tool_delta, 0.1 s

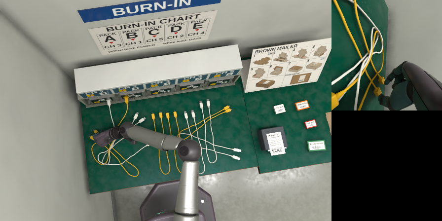R -348 1541 160, -52 74 42, -62 0 -78, 14, tips 15 26 124, 15 67 125, 6 43 74, -10 40 66, -21 39 60. Base. Camera 1581, 0 98 19, 100 0 0

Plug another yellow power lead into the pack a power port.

R500500525501500501493t500505500i500495500m500501499r500500500l501500500 B500500500
